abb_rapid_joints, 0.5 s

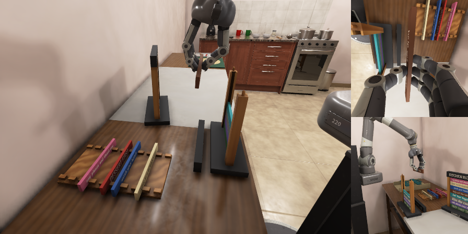R joints -29 6 -77 123 -2 53 -52, 380 -307 334, 15 -10 -98, 94 -30 17, 5, tips 0 -16 176, 30 13 178, 0 13 177, -30 12 178. Torso joints 848. Base. Camera 538 224 463, -13 -85 -51, -99 15 0
MoveAbsJ [-29.0,6.4,-77.2,123.5,-1.7,53.1,-51.9], vmax, fine, tool0;
g_MoveTo 5.2;
Set_thumb [0.0,-15.7,175.9];
Set_index [30.3,12.9,177.8];
Set_middle [0.0,12.8,177.4];
Set_ring [-30.3,12.3,177.9];
Set_torso [848.0];
Set_base [0.0,0.0,0.0];

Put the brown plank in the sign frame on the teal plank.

MoveAbsJ [-22.4,-14.1,-67.1,128.3,-31.3,56.8,-32.8], vmax, fine, tool0;
g_MoveTo 0.0;
Set_thumb [0.0,-1.0,169.6];
Set_index [30.3,6.4,175.5];
Set_middle [0.0,6.5,175.2];
Set_ring [-30.3,4.9,174.9];
Set_base [-0.1,0.0,0.0];
